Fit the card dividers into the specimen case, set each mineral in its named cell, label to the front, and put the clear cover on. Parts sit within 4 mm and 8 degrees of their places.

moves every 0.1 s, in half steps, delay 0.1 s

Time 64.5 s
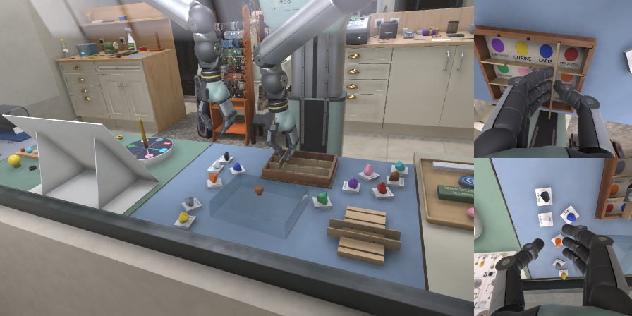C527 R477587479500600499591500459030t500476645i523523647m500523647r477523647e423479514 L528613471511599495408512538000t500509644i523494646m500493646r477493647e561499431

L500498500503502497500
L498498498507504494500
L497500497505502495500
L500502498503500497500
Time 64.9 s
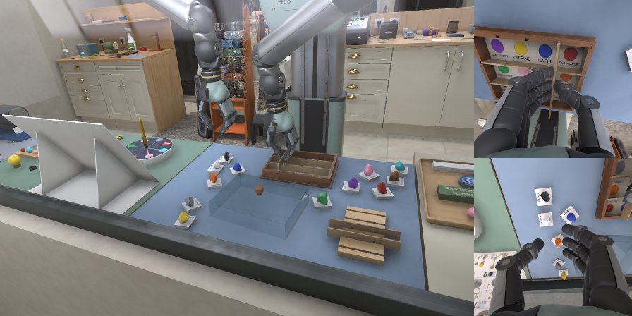C527 R477587479500600499591500459030t500476645i523523647m500523647r477523647e423479514 L527613470513599498409513540000t500509644i523494646m500493646r477493647e561499431

L502502500
L506502501502498500500
L508500500
L506500499500496500500
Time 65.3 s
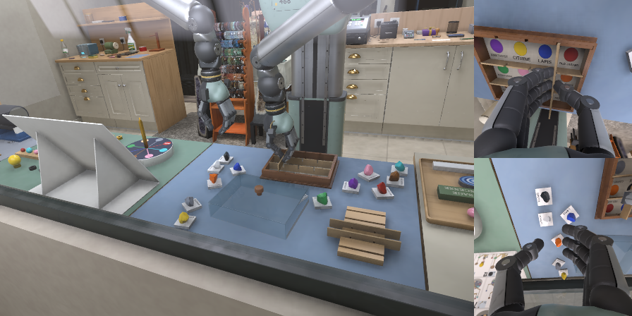C527 R477587479500600499591500459030t500476645i523523647m500523647r477523647e423479514 L527614470515599500409513540000t500509644i523494646m500493646r477493647e561500431

L504500499498498500500
L504500501497500503500
L503502503495502503500
L501502504493504504500
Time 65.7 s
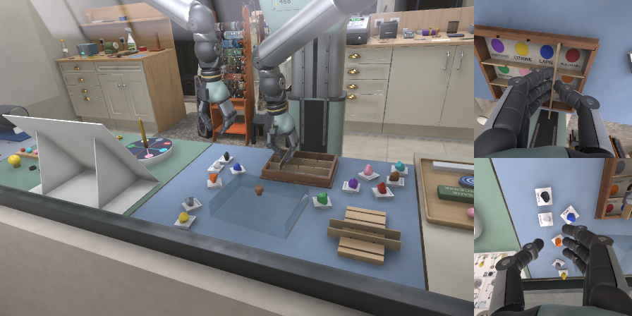C527 R477587479500600499591500459030t500476645i523523647m500523647r477523647e423479514 L528614470513599498409513539000t500509644i523494646m500493646r477493647e562500431

L501502506
L503502503494500501500
L502502502496498501500
L500500502498496502500
